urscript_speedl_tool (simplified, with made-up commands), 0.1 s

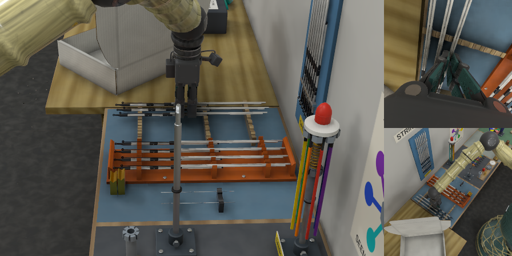R 8 783 1299, 0 100 0, 5 0 -100, 7. Camera 820, 2 54 84, 100 -3 0

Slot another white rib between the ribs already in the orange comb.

speedl(in_tool([0.001, 0.000, -0.031, 0.00, 0.00, 0.00]), a=5)
rq_move(255)
